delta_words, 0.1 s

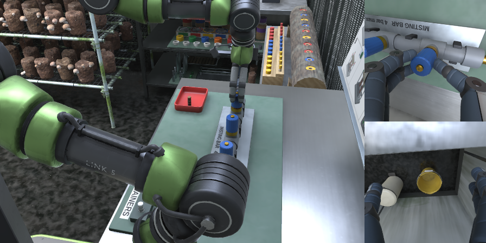R -42 529 295, 0 100 0, 98 0 -21, 126, tips 0 -75 146, 12 74 147, -12 74 147. L 133 500 817, -9 95 -30, 22 31 93, 22, tips 0 19 145, 12 -20 146, -12 -19 146. Base. Camera 617, -2 58 81, 100 4 0

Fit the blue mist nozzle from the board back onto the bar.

R right 0 L right 3 down 1 near 2 cw 38 close 15t500488496i500509497m500509497 B500500500
